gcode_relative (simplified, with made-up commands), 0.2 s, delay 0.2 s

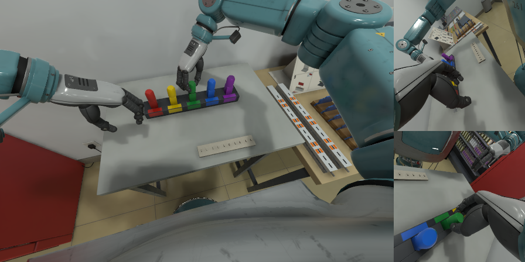R 555 -92 95, 0 -2 -100, -46 89 -2, 21, tips 15 29 124, 24 65 125, 6 66 125. L 402 111 152, 0 0 -100, -25 97 0, 45, tips 15 -17 124, 23 -77 125, 6 -77 125. Base. Camera 186 -17 423, 48 -12 -87, -25 -97 0

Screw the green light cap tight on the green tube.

T1 G91 G1 X-1.2 Y0.7 Z0.0 A0.0 B0.0 C-19.2 S6.8
T2 G91 G1 X0.0 Y0.0 Z0.0 A0.0 B0.0 C0.0 S45.2
